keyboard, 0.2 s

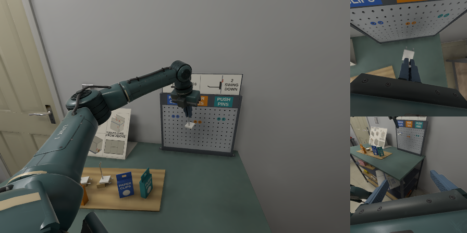R 454 279 -2, -37 28 88, 86 -26 45, 110. L 61 214 593, 20 90 40, 86 3 -50, 3. Base. Head 39 21. Camera 529, 0 36 93, 100 0 0

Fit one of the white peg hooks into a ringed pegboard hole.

L> a28 f4 w19 i1 q8 l1 x3
